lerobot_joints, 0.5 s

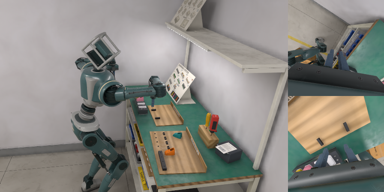R joints 101 33 -103 103 -83 81 -77, 445 -112 114, 0 0 -100, -56 -83 0, 50. L joints 140 96 -122 126 -83 107 -59, 300 399 181, 0 -1 -100, 100 -3 0, 16. Torso joints 341. Base. Camera -507 -1593 997, 46 78 -42, 87 -48 5
{"right_j1.pos": 101.0, "right_j2.pos": 33.0, "right_j3.pos": -102.8, "right_j4.pos": 103.0, "right_j5.pos": -82.6, "right_j6.pos": 81.2, "right_j7.pos": -77.3, "right_grip.pos": 46, "left_j1.pos": 140.3, "left_j2.pos": 95.8, "left_j3.pos": -122.1, "left_j4.pos": 126.3, "left_j5.pos": -82.5, "left_j6.pos": 107.0, "left_j7.pos": -58.7, "left_grip.pos": 14, "t1.pos": 341.3, "forward.pos": 0.0, "left.pos": 0.0, "turn_left.pos": 0.0}

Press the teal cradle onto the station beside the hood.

{"right_j1.pos": 102.3, "right_j2.pos": 53.8, "right_j3.pos": -106.0, "right_j4.pos": 106.3, "right_j5.pos": -84.6, "right_j6.pos": 82.3, "right_j7.pos": -81.3, "right_grip.pos": 46, "left_j1.pos": 140.3, "left_j2.pos": 95.7, "left_j3.pos": -122.1, "left_j4.pos": 126.3, "left_j5.pos": -82.5, "left_j6.pos": 107.0, "left_j7.pos": -58.7, "left_grip.pos": 14, "t1.pos": 341.2, "forward.pos": 0.0, "left.pos": 0.1, "turn_left.pos": 0.0}
